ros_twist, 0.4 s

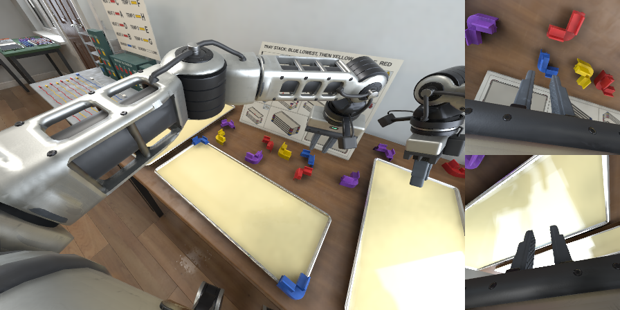R 475 -336 962, -25 -33 -91, 79 -61 0, 24. L 522 -112 961, 23 -3 -97, 11 99 0, 24. Base. Camera 117 24 1281, 67 21 -71, 29 -96 0

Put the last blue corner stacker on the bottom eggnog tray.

right_twist: {linear: {x: 0.058, y: -0.049, z: 0.001}, angular: {x: 0.00, y: 0.00, z: 0.44}}
right_gripper: {position: 0.024}
left_twist: {linear: {x: -0.001, y: 0.004, z: -0.048}, angular: {x: 0.00, y: 0.01, z: -0.01}}
left_gripper: {position: 0.024}
cmd_vel: {linear: {x: 0.000, y: 0.000}, angular: {z: 0.000}}
